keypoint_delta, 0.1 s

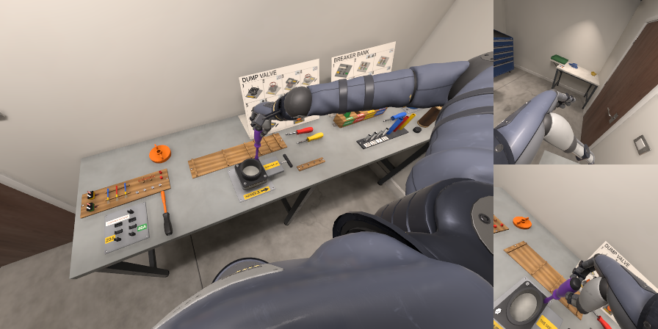R 45 487 457, -7 100 3, -53 -7 84, 20, tips 17 28 124, 23 65 125, 6 62 125, -11 43 56, -22 42 51. L -506 152 99, -65 54 53, 63 0 78, 96, tips 15 12 123, 21 -106 124, 4 -106 125, -13 -107 122, -28 -104 102. Base. Head -22 57. Camera 1615, 0 84 54, 100 0 0

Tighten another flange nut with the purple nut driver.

R501500504494499513500501477t503527490i497482493m500493497r500500500l500500500 L499501501500499500500499499 B500500500 E501499
